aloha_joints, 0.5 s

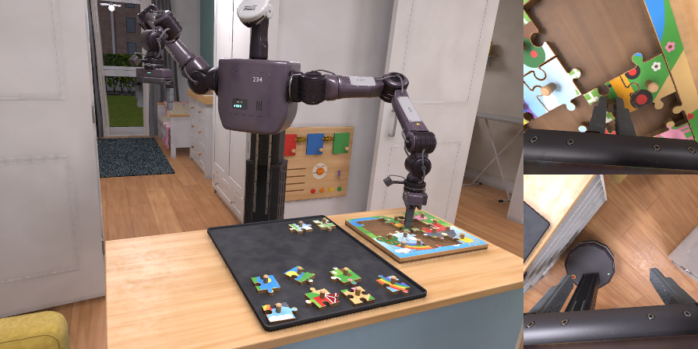R joints -9 136 36 125 -75 48 150, 367 -247 384, 0 0 -100, 0 -100 0, 110. L joints 80 119 -114 96 -56 2 -16, 151 617 35, 0 0 -100, -99 -14 0, 11. Torso joints 761. Base. Camera 1488 563 547, -90 -33 -28, -36 93 5
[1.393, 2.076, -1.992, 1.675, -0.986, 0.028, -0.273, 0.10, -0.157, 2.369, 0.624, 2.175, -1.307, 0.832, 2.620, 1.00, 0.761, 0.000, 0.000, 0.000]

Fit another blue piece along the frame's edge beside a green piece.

[1.390, 2.080, -1.982, 1.680, -0.993, 0.029, -0.272, 0.33, -0.157, 2.369, 0.624, 2.175, -1.307, 0.832, 2.620, 1.00, 0.761, 0.000, 0.000, 0.000]
